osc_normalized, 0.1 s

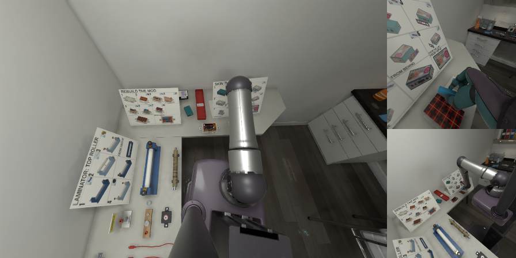R 575 -122 883, 46 19 -87, 43 -90 3, 5, tips 16 33 124, 15 61 126, 7 44 66, -10 42 58, -22 41 53. Base. Camera 5 164 1772, 45 7 -89, 16 -99 0

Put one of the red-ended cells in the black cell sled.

[-0.015, 0.130, 0.005, -0.016, -0.011, 0.171, 1.00, 0.000, 0.000, 0.000, 0.004, -0.007, -0.005, 0.000, 0.000, 0.000, 0.000, 0.000, 0.000, 0.000, 0.000, 0.000, 0.000, 0.000, 0.000]
